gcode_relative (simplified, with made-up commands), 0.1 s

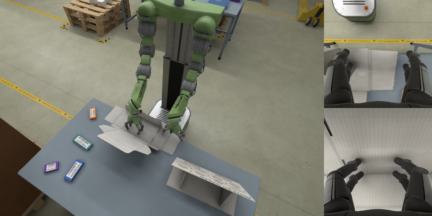R 594 -36 821, 21 1 -98, 0 100 1, 75, tips 18 -46 147, 18 45 147, -18 45 146, -18 -45 146. L 498 242 842, -13 2 -99, 3 100 1, 126, tips 18 74 147, 18 -74 147, -18 -73 147, -18 74 147. Base. Camera 1080 416 1959, -54 -25 -80, -46 89 2

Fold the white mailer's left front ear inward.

T1 G91 G1 X0.0 Y0.0 Z0.0 A0.0 B0.0 C0.0 S76.0
T2 G91 G1 X9.1 Y-13.5 Z-2.7
